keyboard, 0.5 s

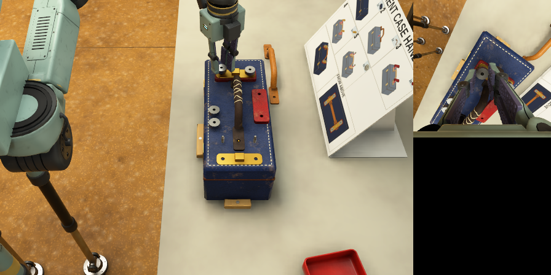R 27 664 749, 0 100 0, 84 0 54, 22. Base. Camera 1639, -1 78 62, 100 1 0

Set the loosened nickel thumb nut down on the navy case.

> r2 q24 x5
